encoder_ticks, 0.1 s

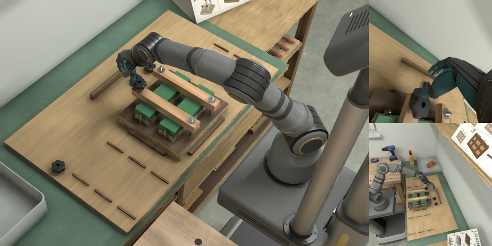R joints -53 37 -54 93 22 30 15, 587 72 144, 0 -1 -100, 95 -31 0, 53, tips 23 6 104, 17 71 105, 3 71 105. Torso joints 494. Base. Camera -166 925 1326, 34 -53 -78, -80 -60 6
1447,2474,1429,3112,2303,2389,2223,53,23,6,104,17,71,105,3,71,105,494,0,0,2048

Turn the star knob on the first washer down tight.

1477,2408,1461,3175,2299,2343,2134,46,14,13,104,17,71,105,3,71,106,494,0,0,2048
